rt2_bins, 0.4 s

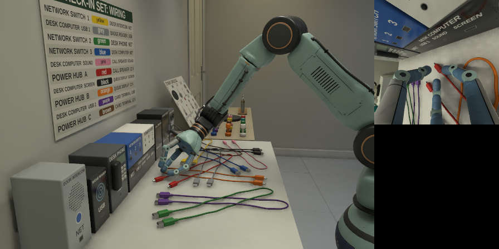R 553 -49 36, 54 61 -59, -40 -43 -81, 25, tips 0 -21 147, 18 10 147, -18 10 146. Base. Camera 317 822 381, 18 -96 -22, -98 -18 -1

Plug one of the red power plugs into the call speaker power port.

0 136 137 117 128 128 132 209 128 128 128 128 128 128 128 128 128 128 128 128
